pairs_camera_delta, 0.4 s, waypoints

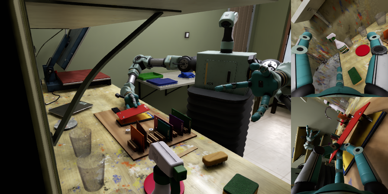R -53 59 1007, 28 37 -89, 9 91 41, 0, tips 0 -9 147, 5 4 146, -6 4 146. L 279 -17 536, -88 24 -41, -45 -13 88, 142, tips 0 82 147, 71 -41 147, -71 -41 147. Base. Camera 445, -1 -95 -32

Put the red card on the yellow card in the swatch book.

R: position x=+1 y=+19 z=+7 rotation rx=+1.4 ry=-0.3 rz=+0.8 grip=+1 thumb thumb_x=+0 thumb_y=+13 thumb_z=-7 index index_x=-14 index_y=-9 index_z=-10 middle middle_x=+16 middle_y=-10 middle_z=-11 | L: position x=+0 y=+0 z=+0 rotation rx=-0.1 ry=+0.0 rz=+0.1 | base forward=+0 left=+0 turn_left=+0.0
